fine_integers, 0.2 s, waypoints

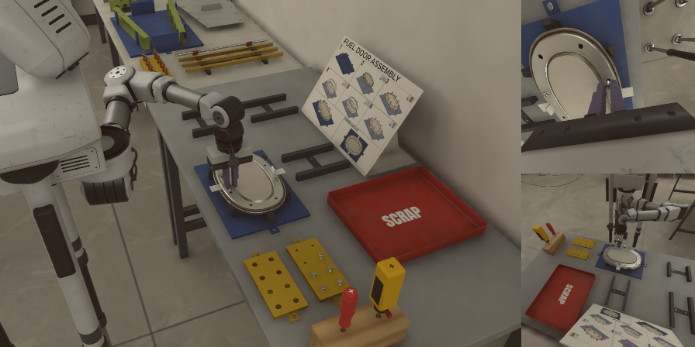R 553 33 930, 0 0 -100, -100 2 0, 10. Base. Camera 191 -951 1788, 33 71 -62, 91 -41 1
55296,3263,93040,-21990,22414,-53,975,0,0,0

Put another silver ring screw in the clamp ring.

55256,3172,92540,-22003,22412,-42,596,2,5,1
